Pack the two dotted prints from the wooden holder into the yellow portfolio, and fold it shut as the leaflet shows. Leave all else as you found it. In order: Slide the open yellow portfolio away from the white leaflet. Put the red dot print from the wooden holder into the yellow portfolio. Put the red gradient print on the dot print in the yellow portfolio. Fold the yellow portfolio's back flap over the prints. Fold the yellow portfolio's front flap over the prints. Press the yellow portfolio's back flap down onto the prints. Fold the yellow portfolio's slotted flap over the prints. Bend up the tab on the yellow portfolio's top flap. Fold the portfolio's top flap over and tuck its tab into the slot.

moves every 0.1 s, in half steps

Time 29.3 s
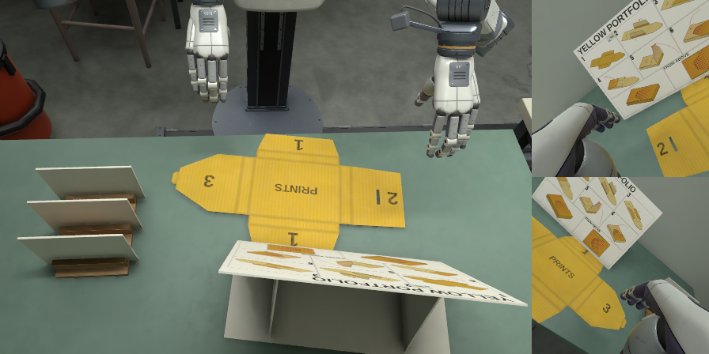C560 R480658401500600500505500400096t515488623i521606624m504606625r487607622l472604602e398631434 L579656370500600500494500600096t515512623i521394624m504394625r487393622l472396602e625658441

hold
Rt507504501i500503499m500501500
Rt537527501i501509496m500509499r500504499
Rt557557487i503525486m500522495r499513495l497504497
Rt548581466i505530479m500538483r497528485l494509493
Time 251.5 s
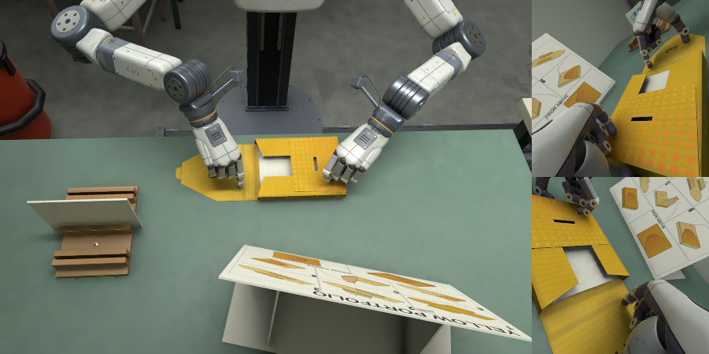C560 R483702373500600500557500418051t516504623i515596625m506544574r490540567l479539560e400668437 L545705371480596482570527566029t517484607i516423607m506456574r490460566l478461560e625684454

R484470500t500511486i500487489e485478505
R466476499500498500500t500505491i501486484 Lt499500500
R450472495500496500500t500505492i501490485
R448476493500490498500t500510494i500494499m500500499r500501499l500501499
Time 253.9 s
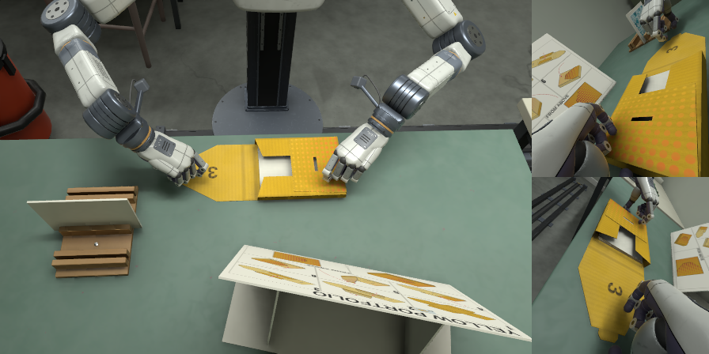C560 R457705370500600500598500480029t516516607i516578608m506544575r490541566l479540559e394666442 L545705371480596482570527566030t516484607i516422608m506456574r490460566l478461560e625684454

R500526498499500494500e495506508
R498530500499500492500
R498520500499500492500
R504510500499500494500
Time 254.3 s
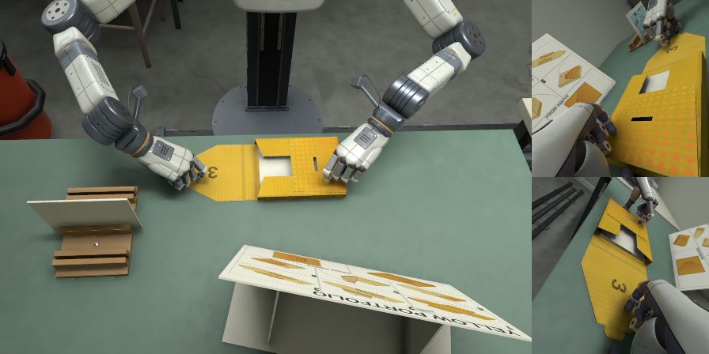C560 R458709370505600499598495480029t516516607i516578608m506544575r490541566l479540559e393667443 L545705371480596482570527566030t516484607i516422608m506456574r490460566l478461560e625684454

R512506501 Li499500500
R516506500500500498500
R516506500
R512506501
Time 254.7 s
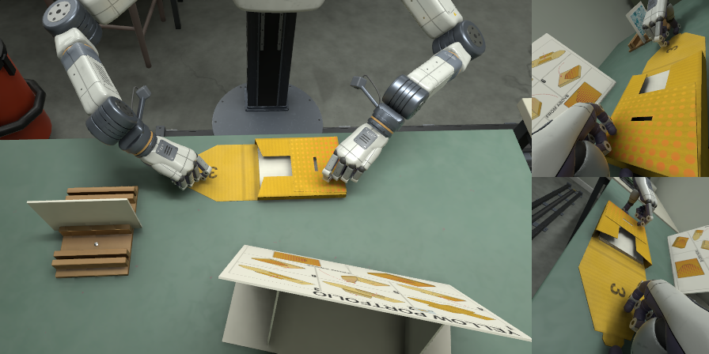C560 R460709370506600498598494480029t515516607i516578608m506544575r490541566l479540559e394668443 L545705371480596482570527566030t516484607i516422607m506456574r490460566l478461560e625684454

R510506501 Li500500501
R506504501
R506500501t501500500
R506498501502500504500
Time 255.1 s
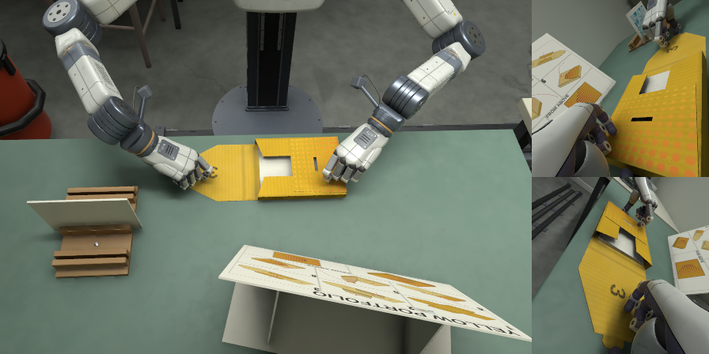C560 R460709370506600499598494480030t515515607i516578608m506544575r490541566l479540559e394668443 L545705371480596482570527566030t516484607i516422607m506456574r490460566l478461560e625684454

R506496501501500508500t502500500
R508494499503500514500
R512494499504500516500t501501499
R514494501504500516500t501502499
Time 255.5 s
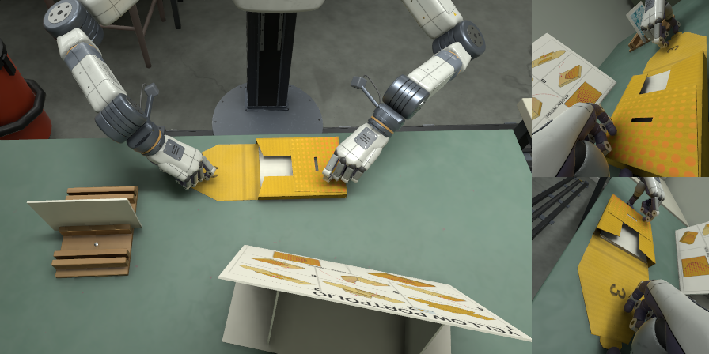C560 R461708370496600501598504480031t516514608i516578608m506544575r490541566l479540559e396666440 L545705371480596482570527566030t516484607i516422607m506456574r490460566l478461560e625684454

R516496502503500514500
R518498502t500502499
R520502502t500502499
R518506502500500496500
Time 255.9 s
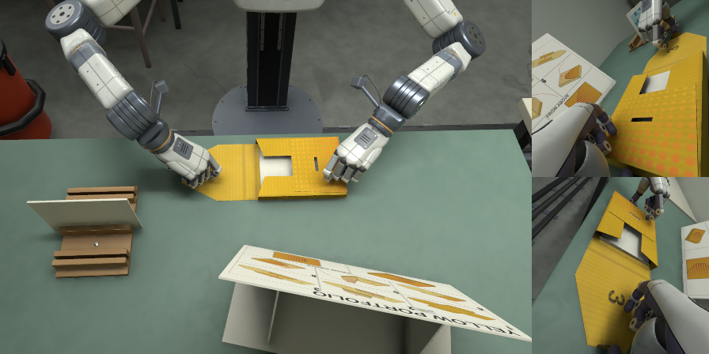C560 R464707370491600501598509480028t516517606i516578608m506544575r490541566l479540559e398665438 L545705371480596482570527566030t516484607i516422608m506456574r490460566l478461560e625684454

R516508500499500490500
R514506499497500488500
R512504499497500488500t500499500
R508502501499500492500
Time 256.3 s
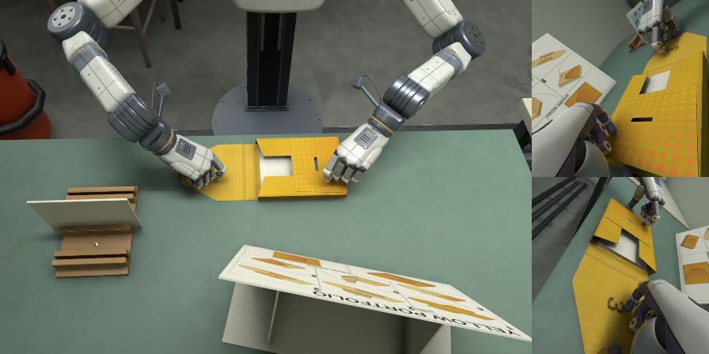C560 R467708371499600500598501480028t516517606i516578608m506544575r490541566l479540559e398667438 L545705371480596482570527566030t516484607i516422608m506456574r490460566l478461560e625684454

hold
R494500499500500502500t499499500
R486500499501500506500
R478500498500500502500
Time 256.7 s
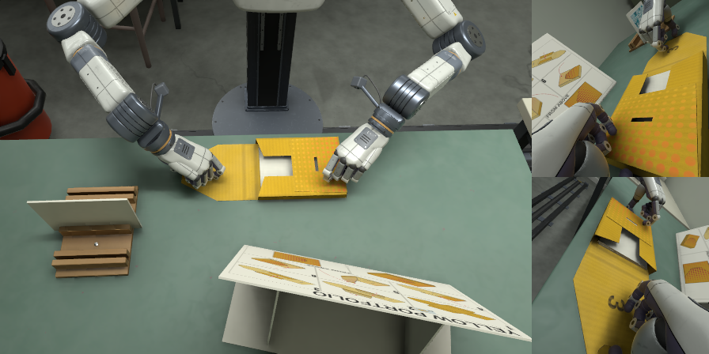C560 R466708370497600500598503480029t516516607i516578608m506544575r490541566l479540559e398667439 L545705371480596482570527566030t516484607i516422608m506456574r490460566l478461560e625684454

R476502498498500496500t500499500
R476504498499500490500
R480506498497500486500
R488508499497500488500
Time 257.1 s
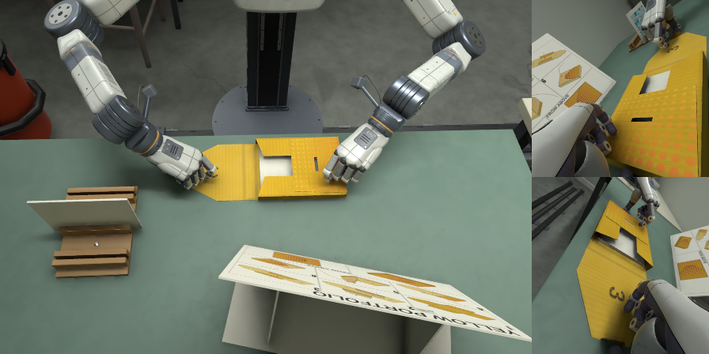C560 R462709370505600499598495480030t516516607i516578608m506544575r490541566l479540559e395668442 L545705371480596482570527566030t516484607i516422608m506456574r490460566l478461560e625684454

R496510500
R506506501
R512506499
R516506500
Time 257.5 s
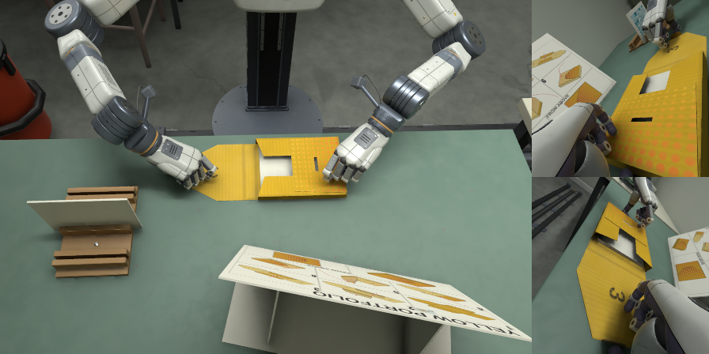C560 R463709370506600498598494480030t516516607i516578608m506544575r490541566l479540559e395669443 L545705371480596482570527566030t516484607i516422608m506456574r490460566l478461560e625684454

R514506501
R510506501
R508506501t501500500
R506504501
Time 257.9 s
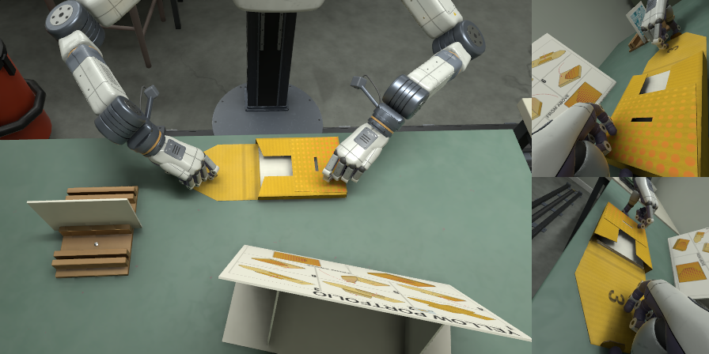C560 R464709370506600498598494480030t515515607i516578608m506544575r490541566l479540559e395669442 L545705371480596482570527566030t516484607i516422608m506456574r490460566l478461560e625684454

R506502501502500500500
R506496501502504500500
R506490499500508500500t502501500 Li499500500
R506474499500508500500e494484499
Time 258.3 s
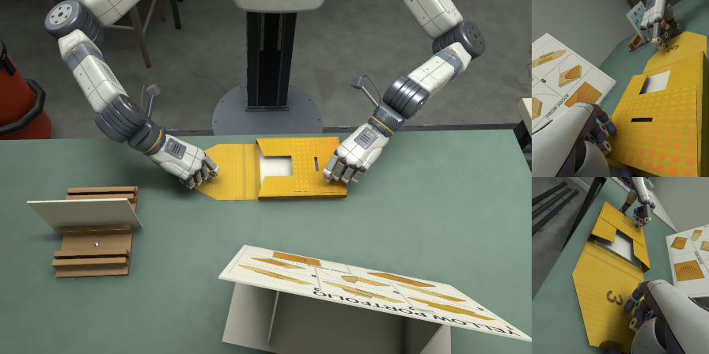C560 R464707370506600498597494477031t516515608i516578608m506544575r490541566l479540559e395669442 L545705371480596482570527566030t516484607i516422607m506456574r490460566l478461560e625684454

R508460499500506500500t501502499e496478496
R512452499
R516448502t500503499
R520448502
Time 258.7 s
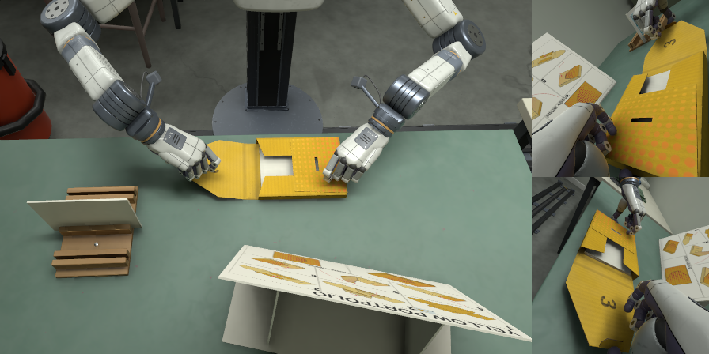C560 R466698370506600498597494475031t516515608i516578608m506544575r490541566l479540559e395665441 L545705371481596482570527566030t515484607i516422607m506456574r490460566l478461560e625684455

R524450500t501503499
R524458500t501503498
R520468500 Lt502499500
R514482501
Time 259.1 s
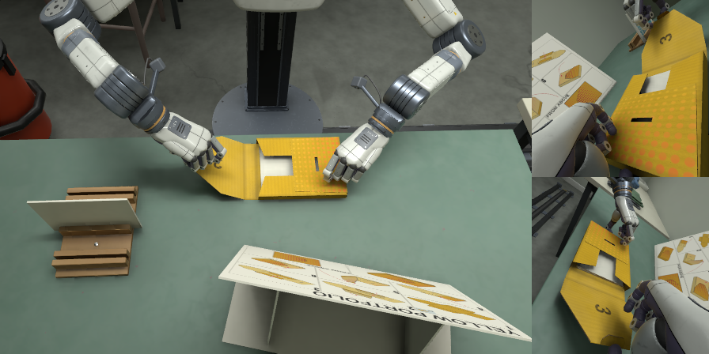C560 R469690370506600498597494475028t517517606i516578608m506544575r490541566l479540559e396662438 L545705371481596482570527566030t515484607i516422607m506456574r490460566l478461560e625684455

Rt500501499
hold
Rt500499500 Li500500501
hold
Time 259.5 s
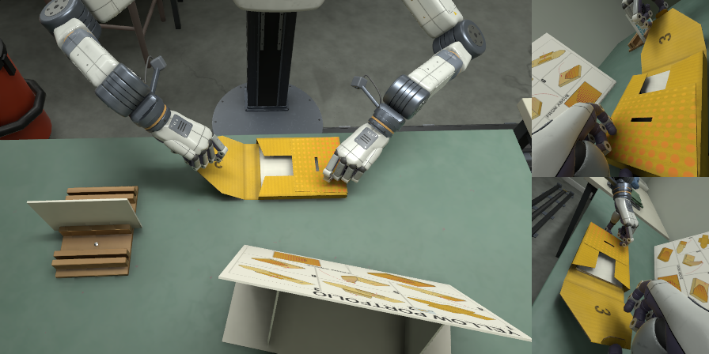C560 R469689370506600498597494475028t516517606i516578608m506544575r490541566l479540559e396662438 L545705371481596482570527566030t516484607i516422607m506456574r490460566l478461560e625684455

hold
R498502496500504498500t500499500
R493502493499508494500
R483502488497516492500
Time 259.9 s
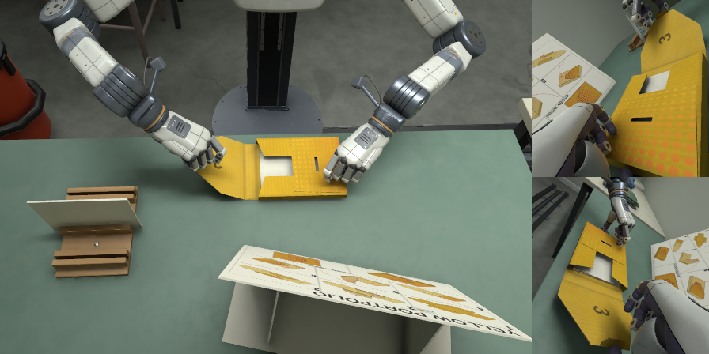C560 R469690370508600497596492472029t516516607i516578608m506544575r490541566l479540559e396662439 L545705371480596482570527566030t516484607i516422608m506456574r490460566l478461560e625684455

R475506486497522490500 Lt502500499
R469522483495526487500 Li500501500
R469540483493526485500
R469548483491526485500
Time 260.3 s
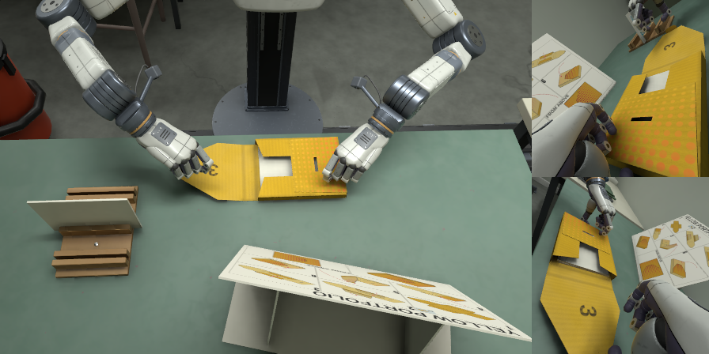C560 R463695366516598492588482456029t516516607i516578608m506544575r490541566l479540559e391665445 L545705371480596482570527566030t517484607i516422607m506456574r490460566l478461560e625684455

R471552485491524485500
R483552490491520485500e481516534
R495548493493514487500 Lt500501499
R512534497493508489500 Lt500501500
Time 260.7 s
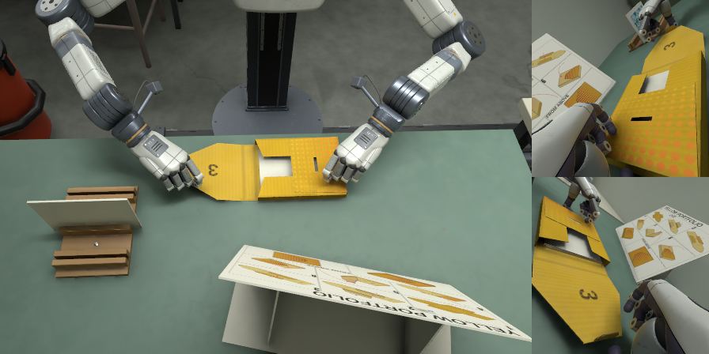C560 R461704364524596484580472447029t516516607i516578608m506544575r490541566l479540559e387668452 L545705371480596482570527566030t517484607i516422607m506456574r490460566l478461560e625684454

R524518500495504491500
R532498501
R532480501 Li500502501
R532456501502500504500
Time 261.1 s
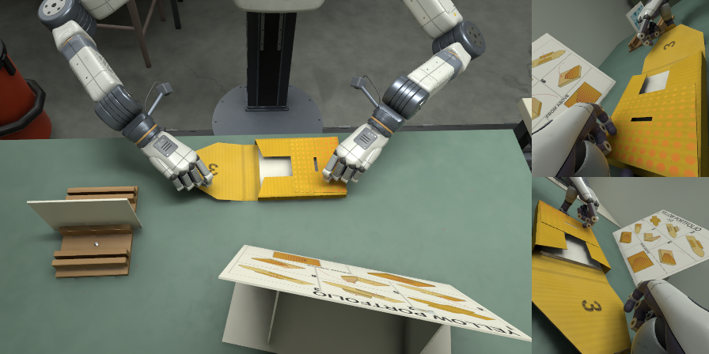C560 R467703364526595482578468446029t516516607i516578608m506544575r490541566l479540559e388670452 L545705371480596482570527566030t517484607i516422608m506456574r490460566l478461560e625684454

R530434501503500506500
R536422501505500509500 Lt499500499
R542424502507500509500
R552428501507500509500
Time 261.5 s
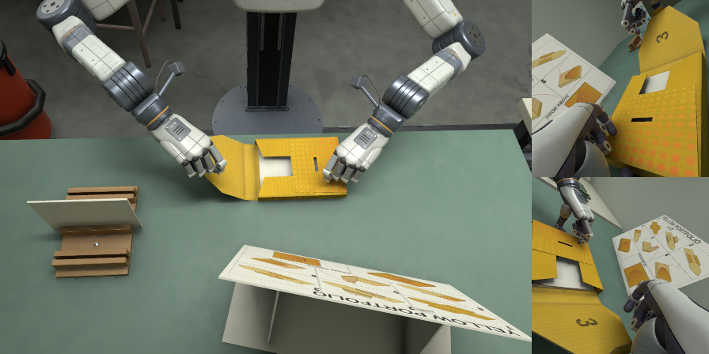C560 R474688365521597486580475445029t516516607i516578608m506544575r490541566l479540559e391665445 L545705371480596482570527566030t516484607i516422608m506456574r490460566l478461560e625684454

R558432502505500507500 Lt500501500i500501500
R566440504 Lt500501500
R570450505e536478457 Lt501500500
R576458503e540476456 L502504500t500499500
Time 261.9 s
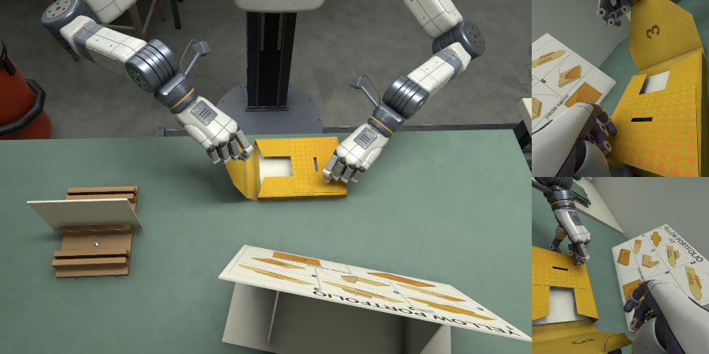C560 R487677365519597487580478445029t516516607i516578608m506544575r490541566l479540559e398661436 L545705371480596482570527566030t516484607i516422608m506456574r490460566l478461560e625684454

R580466504e544480456 L504504500
R584476506e552494457 L506504501
R586486506e554494459 L508502501
R588496504e556496461 Lt500501500
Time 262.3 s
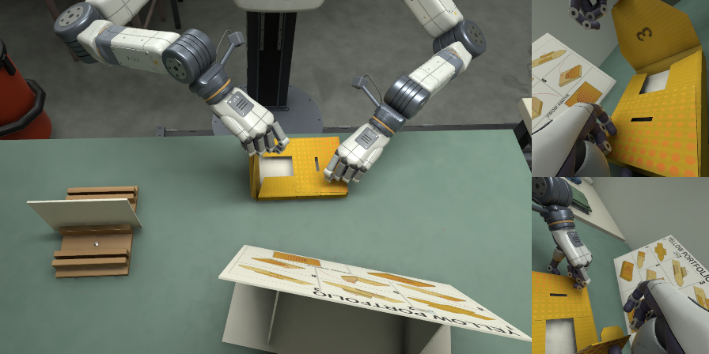C560 R504672367518597488580478445029t516516607i516578608m506544575r490541566l479540559e408658427 L546705371480596482570527566029t516483607i516422608m506456574r490460566l478461560e625684455

R586508504e560502464 L504504500
R584520504500502502500
R578532501
R565546496502508502500 Li500501500
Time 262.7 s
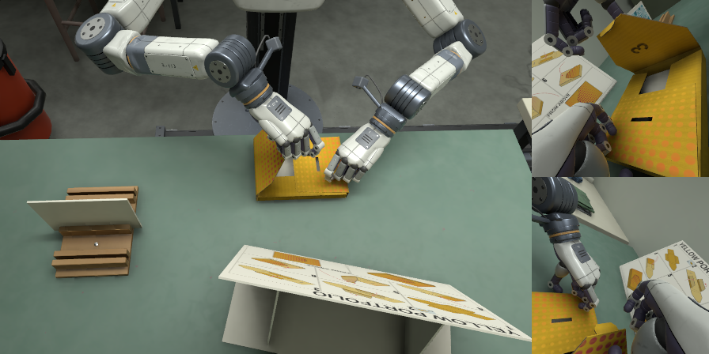C560 R520677367517598488580479444029t516516607i516578608m506544575r490541566l479540559e420659420 L546705371480596482570527566030t516484607i516422608m506456574r490460566l478461560e626684455

R547558492504512504500
R525564490503514506500
R503566488503514506500
R491562489506510505500
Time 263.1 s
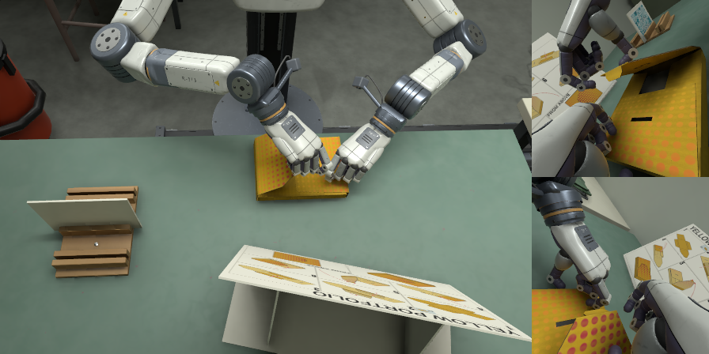C560 R524689365512599489575484436029t516516607i516578608m506544575r490541566l479540559e426664419 L546705371480596482570527566030t516484607i516422607m506456574r490460566l478461560e626684455

R487554491504506504500
R489546493504502504500
R492534495
R496520498502500502500
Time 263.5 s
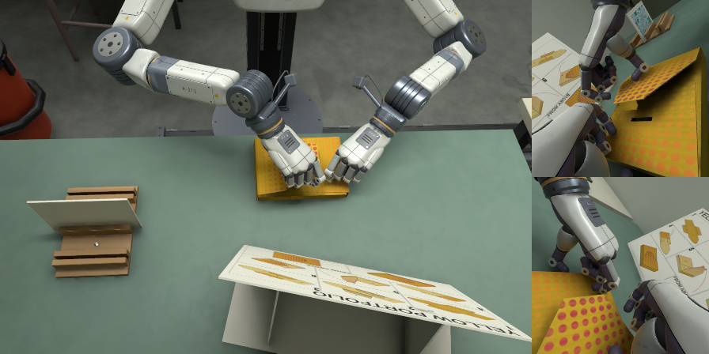C560 R522698364510599491574487435029t516516607i516578608m506544575r490541566l479540559e426667420 L546705371480596482570527566030t516484607i516422607m506456574r490460566l478461560e626684455

hold
Rt499499500
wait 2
L504502500
L506502501
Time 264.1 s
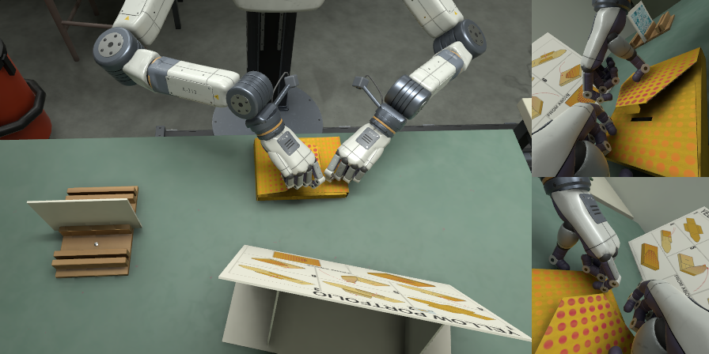C560 R522698364509599491574487434030t515516607i516578608m506544575r490541566l479540559e426668420 L546705371480596482570527566030t516484607i516422607m506456574r490460566l478461560e626684455

hold
Rt501500500
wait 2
R500504500
R502506500
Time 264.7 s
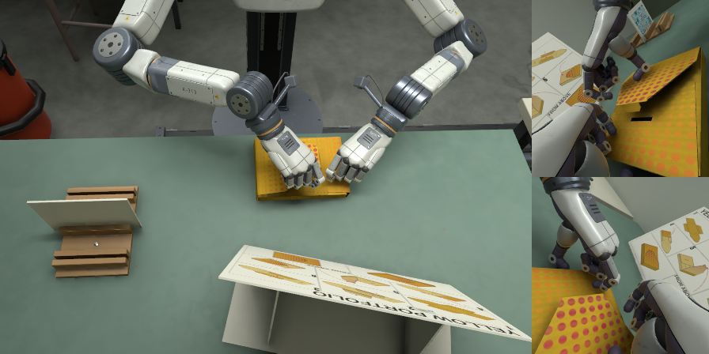C560 R522698364509599491574487434030t516516607i516578608m506544575r490541566l479540559e426668420 L547705371480596482570527566030t516484607i516422607m506456574r490460566l478461560e626683455

R504510500
R506512501
R504512500
R502510498
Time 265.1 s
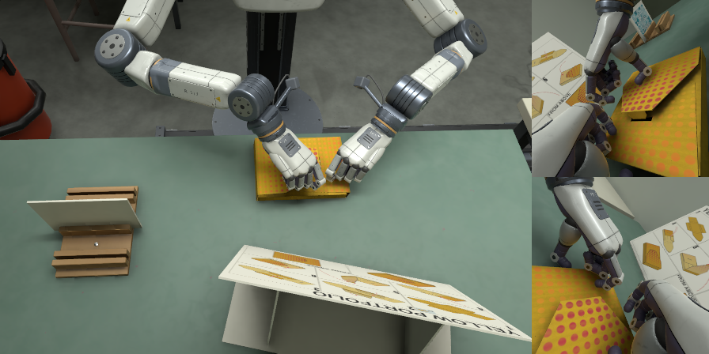C560 R523700364509599491575487435030t516516607i516578608m506544575r490541566l479540559e427669420 L547705371480596482570527566030t516484607i516422607m506456574r490460566l478461560e626683455

hold
hold
Li500502501
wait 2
R502504500
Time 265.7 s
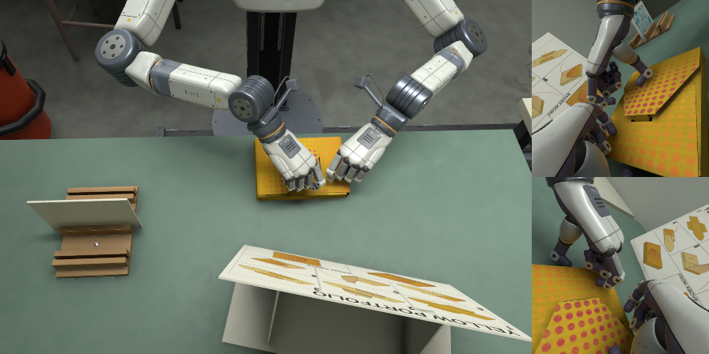C560 R523701364509599491574487434030t516516607i516578608m506544575r490541566l479540559e427669420 L547705371480596482570527566030t516484607i516422608m506456574r490460566l478461560e626683455

R502508500t499501500
R502510500 Li500501500
R500508500e498496500
hold
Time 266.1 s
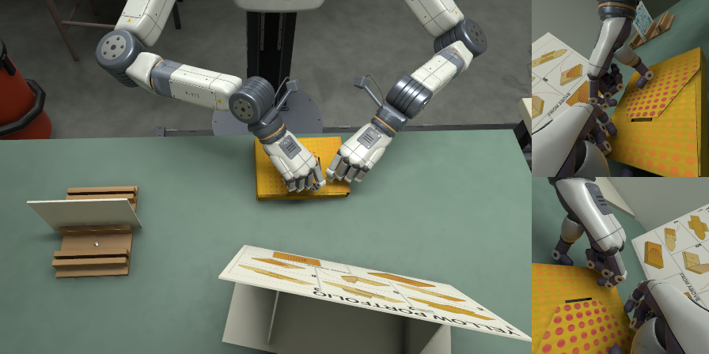C560 R523701364509599491574487434029t515517607i516578608m506544575r490541566l479540559e427669420 L547705371480596482570527566030t516484607i516422608m506456574r490460566l478461560e626683455

hold
Rt500499500
Rt501499500
Li500501499
R500498498
R498488500
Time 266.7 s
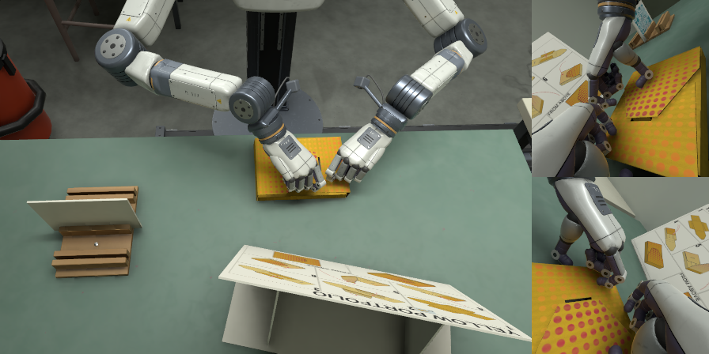C560 R523701364509599492575488434029t516516607i516578608m506544575r490541566l479540559e427668420 L547705371480596482570527566030t516484607i516422607m506456574r490460566l478461560e626683455

R492470503 L502496500
R479450508 L504486500
R462438516t499495508i499509513 L508470503
R447432529t499488516i499514518 L511452507i500499501
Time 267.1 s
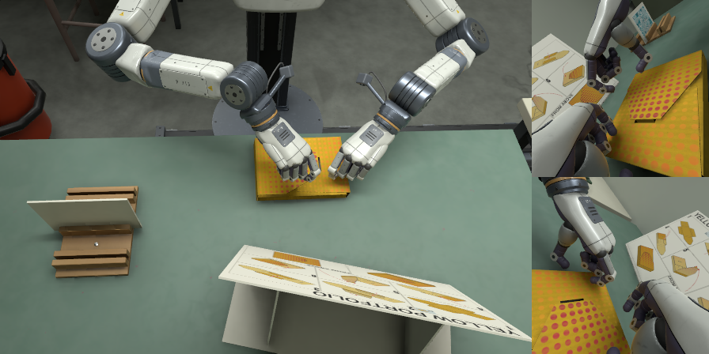C560 R518692366509599491574487434036t516513612i515585617m506544575r490541566l479540559e423665421 L548701371480596482570527566030t516484607i516423607m506456574r490460566l478461560e627682455

R436432538t499486515i500511513 L520438518t500505508i499490514
R438436538t500490508i500506504 L531428535t500512515i499486518
R451450531t500495502 L536430546t498513515
R466466521 L536436546t499509508i500494504
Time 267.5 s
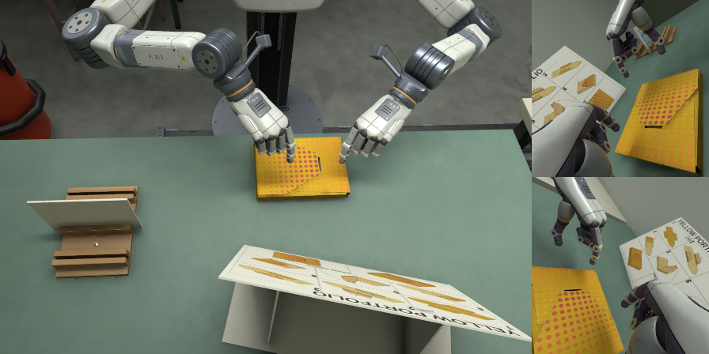C560 R507680373510599491574487434053t515500624i515594625m506544575r490541566l479540559e412660425 L554688378481596481570527566050t515497623i515408625m506456574r490460566l478461560e632676458

R481482512 L529450535t502504503
L520466522t502502501
L511482513t501502500
Lt498501500
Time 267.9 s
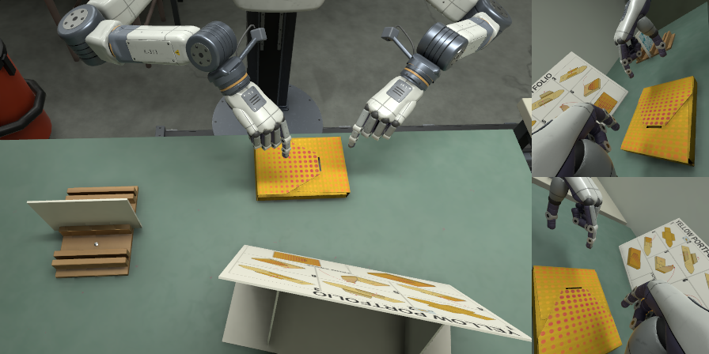C560 R505678374509599491574487434054t515500624i514594625m506544575r490541566l479540559e410659426 L557681383481596482570527566054t516500624i515406625m506456574r490460566l478461560e637672462

hold
hold
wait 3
L502498502
L502498504
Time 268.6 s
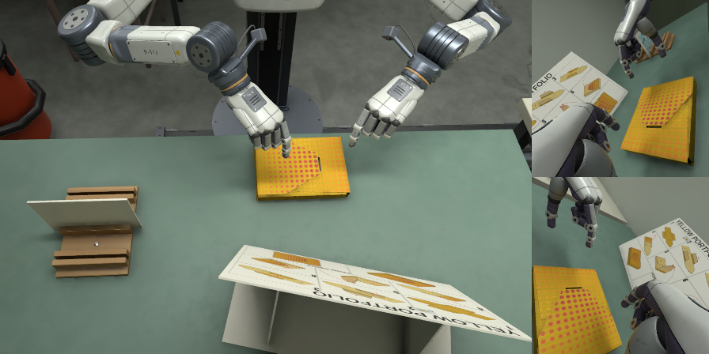C560 R505678374509599491574487434054t515500624i514594625m506544575r490541566l479540559e410659426 L558681383481596482570527566054t515500625i515406625m506456574r490460566l478461560e637672462

hold
hold
hold
L500500500
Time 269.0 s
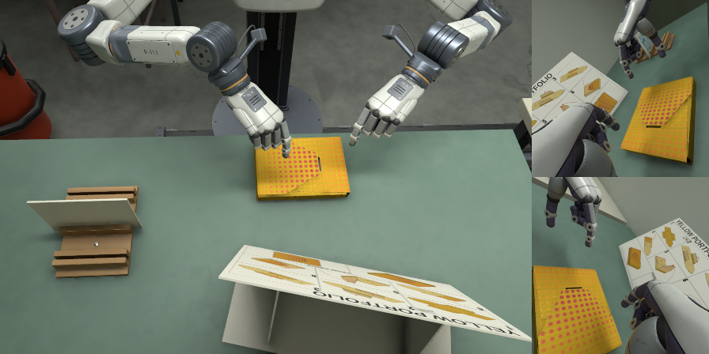C560 R505678374509599491574487434054t515500624i514594625m506544575r490541566l479540559e410659426 L558681383481596482570527566054t515500625i515406625m506456574r490460566l478461560e637672462

hold
hold
hold
hold
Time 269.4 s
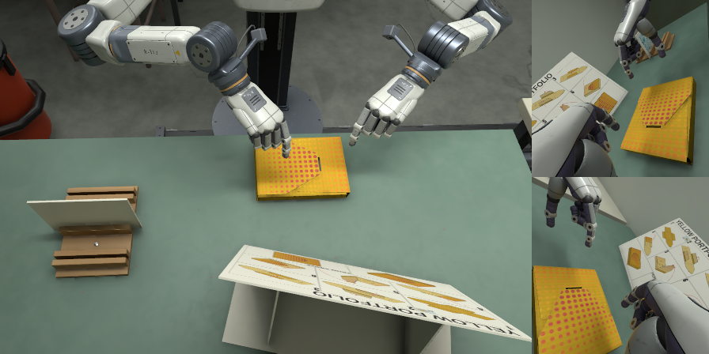C560 R505678374509599491574487434054t515500624i514594625m506544575r490541566l479540559e410659426 L558681383481596482570527566054t515500625i515406625m506456574r490460566l478461560e637672462

done
